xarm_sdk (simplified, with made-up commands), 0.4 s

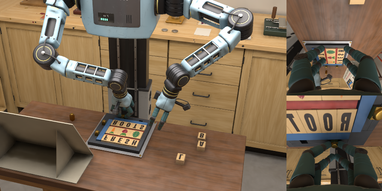R 197 44 48, -37 1 -93, -9 -100 2, 11, tips 18 -13 129, 19 14 130, -19 6 130, -19 -5 130. L 350 215 130, -2 -32 -95, 100 -9 1, 45, tips 19 31 131, 19 -31 131, -19 -31 131, -19 31 131. Base. Camera 1583 391 991, -84 -16 -51, -19 98 0
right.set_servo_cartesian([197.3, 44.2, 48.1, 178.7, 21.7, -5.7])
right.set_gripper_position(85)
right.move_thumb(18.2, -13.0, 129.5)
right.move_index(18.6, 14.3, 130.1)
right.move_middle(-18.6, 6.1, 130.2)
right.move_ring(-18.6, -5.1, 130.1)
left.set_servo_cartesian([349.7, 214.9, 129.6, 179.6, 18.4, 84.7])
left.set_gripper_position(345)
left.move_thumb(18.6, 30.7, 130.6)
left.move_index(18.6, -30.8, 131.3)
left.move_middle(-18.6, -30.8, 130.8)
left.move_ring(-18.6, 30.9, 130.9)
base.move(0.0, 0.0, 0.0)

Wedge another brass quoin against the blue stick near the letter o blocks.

right.set_servo_cartesian([198.1, 42.5, 61.4, 178.7, 21.6, -5.6])
right.set_gripper_position(200)
right.move_thumb(18.1, -20.9, 130.5)
right.move_index(18.6, 22.6, 130.3)
right.move_middle(-18.6, 19.1, 130.4)
right.move_ring(-18.6, -18.3, 130.4)
left.set_servo_cartesian([349.7, 214.9, 129.3, 179.6, 18.4, 84.7])
left.set_gripper_position(346)
left.move_index(18.6, -30.8, 131.4)
left.move_middle(-18.6, -30.3, 130.6)
left.move_ring(-18.6, 30.4, 130.6)
base.move(-0.1, -0.1, 0.0)
